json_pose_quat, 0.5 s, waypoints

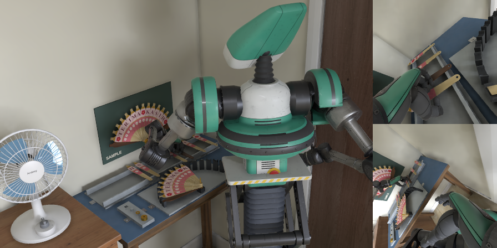R 180 -85 108, -17 96 -23, 85 2 -53, 96, tips 15 -12 123, 21 106 124, 4 106 125, -13 107 122, -28 104 102. L 477 325 20, -2 -1 -100, -66 75 0, 18, tips 17 -24 106, 17 -70 108, 7 -43 74, -10 -41 66, -21 -39 60. Base. Camera -1293 283 1015, 91 -1 -42, -4 -100 -6
{"right": {"position": [0.180, -0.085, 0.108], "rotation": [0.567, -0.654, -0.434, -0.249], "gripper": 0.096, "thumb": [0.015, -0.012, 0.123], "index": [0.021, 0.106, 0.124], "middle": [0.004, 0.106, 0.125], "ring": [-0.013, 0.107, 0.122], "little": [-0.028, 0.104, 0.102]}, "left": {"position": [0.477, 0.325, 0.020], "rotation": [0.008, 0.353, -0.936, 0.001], "gripper": 0.018, "thumb": [0.017, -0.024, 0.106], "index": [0.017, -0.070, 0.108], "middle": [0.007, -0.043, 0.074], "ring": [-0.010, -0.041, 0.066], "little": [-0.021, -0.039, 0.060]}, "base": [0.000, 0.000, 0.000]}

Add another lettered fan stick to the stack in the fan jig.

{"right": {"rotation": [0.567, -0.654, -0.435, -0.248]}, "left": {"gripper": 0.008, "thumb": [0.017, -0.030, 0.106], "index": [0.018, -0.061, 0.108]}}
